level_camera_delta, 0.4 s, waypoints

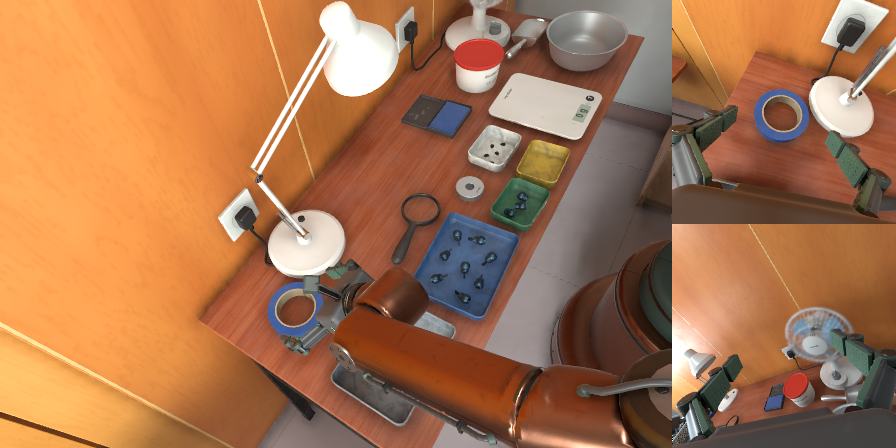R 483 480 1052, -94 7 33, 34 31 89, 138. L -175 765 370, -60 71 37, 52 0 85, 138. Camera 837, -13 81 58, 99 16 0

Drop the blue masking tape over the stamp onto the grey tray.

R500500500500500500500 L463552522501502501500
